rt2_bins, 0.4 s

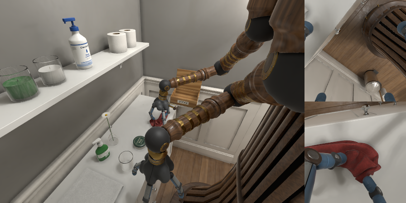R 531 -284 40, 11 10 -99, 76 64 15, 52, tips 0 -36 179, 146 0 157, 0 36 178, -146 0 157. L 329 217 144, 0 0 -100, 0 -100 0, 195, tips 0 110 179, 110 0 179, 0 -110 179, -110 0 179. Base. Camera 212 499 789, 35 -74 -58, -91 -42 -1

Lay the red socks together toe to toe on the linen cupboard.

0 138 135 148 96 164 132 186 128 128 128 128 128 128 128 128 128 128 128 128 128 128 128 128 128 128 0 128 128 128 128 128 128 128 128 128 128 128 128 128 128 128
